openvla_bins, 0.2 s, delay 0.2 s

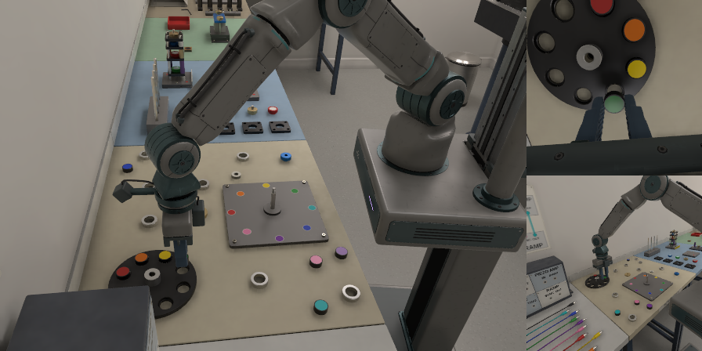R -150 144 804, -4 82 57, -15 -57 81, 24. Base. Camera 1490, 5 -81 -58

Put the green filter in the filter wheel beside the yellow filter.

127 135 133 128 128 128 0 128 128 128
